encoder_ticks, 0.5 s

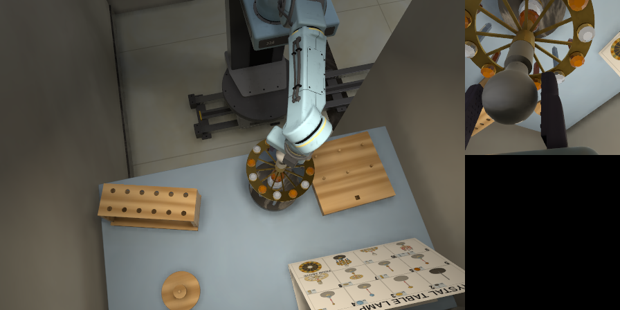R joints 9 55 -11 40 -24 103 -1, 723 -144 1079, 0 0 -100, 73 68 0, 56. Torso joints 546. Base. Camera 996 -347 1947, -35 6 -94, 21 98 -2
2149,2673,1926,2507,1781,3223,2038,56,546,0,0,2048

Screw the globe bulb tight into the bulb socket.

2200,2591,2079,2668,1705,3111,1402,56,546,0,0,2048
